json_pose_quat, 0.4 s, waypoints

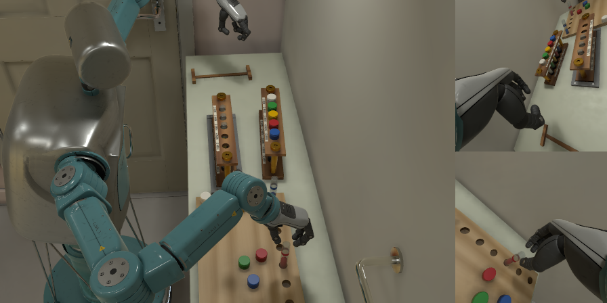R 557 -341 133, 0 1 -100, 100 0 0, 25, tips 14 27 125, 21 67 126, 4 66 125. L 498 355 210, 0 0 -100, -76 65 0, 19, tips 17 -23 106, 17 -71 107, 6 -43 75. Base. Camera 367 -965 1066, 6 70 -72, 100 -8 0
{"right": {"position": [0.557, -0.341, 0.133], "rotation": [0.003, -0.707, -0.707, -0.002], "gripper": 0.025, "thumb": [0.014, 0.027, 0.125], "index": [0.021, 0.067, 0.126], "middle": [0.004, 0.066, 0.125]}, "left": {"position": [0.498, 0.355, 0.210], "rotation": [0.001, 0.417, -0.909, -0.001], "gripper": 0.019, "thumb": [0.017, -0.023, 0.106], "index": [0.017, -0.071, 0.107], "middle": [0.006, -0.043, 0.075]}, "base": [0.000, 0.000, 0.000]}

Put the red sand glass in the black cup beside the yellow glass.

{"right": {"position": [0.557, -0.341, 0.128], "rotation": [-0.001, -0.708, -0.707, 0.001], "thumb": [0.015, 0.027, 0.125]}, "left": {"position": [0.498, 0.354, 0.211], "thumb": [0.018, -0.023, 0.106]}}
